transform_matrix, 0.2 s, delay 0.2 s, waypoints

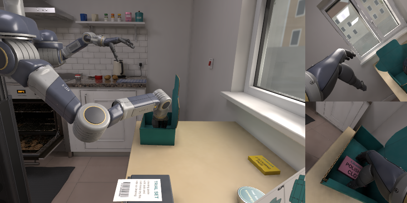R 573 -67 839, 0 0 -100, 31 95 0, 88, tips 15 -5 125, 21 99 126, 4 99 125, -13 98 122, -28 99 105. L 468 252 1224, 58 -27 -77, -69 32 -64, 96, tips 15 12 123, 21 -106 124, 4 -107 125, -13 -107 121, -28 -101 104. Base. Camera 327 -852 1231, 26 93 -26, 96 -27 1
right matrix: -0.951 0.310 -0.002 0.573 0.310 0.951 -0.004 -0.067 0.001 -0.004 -1.000 0.839; gripper: 0.088; thumb: 0.015 -0.005 0.125; index: 0.021 0.099 0.126; middle: 0.004 0.099 0.125; ring: -0.013 0.098 0.122; little: -0.028 0.099 0.105
left matrix: -0.423 -0.694 0.583 0.468 -0.906 0.323 -0.273 0.252 0.001 -0.644 -0.765 1.224; gripper: 0.096; thumb: 0.015 0.012 0.123; index: 0.021 -0.106 0.124; middle: 0.004 -0.107 0.125; ring: -0.013 -0.107 0.121; little: -0.028 -0.101 0.104
base: 0.000 0.000 0.000

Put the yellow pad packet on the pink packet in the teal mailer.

right matrix: -0.950 0.313 -0.001 0.573 0.313 0.950 -0.005 -0.067 -0.001 -0.005 -1.000 0.874; gripper: 0.090; ring: -0.013 0.099 0.122; little: -0.028 0.098 0.106
left matrix: -0.425 -0.696 0.579 0.468 -0.905 0.327 -0.271 0.252 -0.001 -0.639 -0.769 1.224; little: -0.028 -0.105 0.102
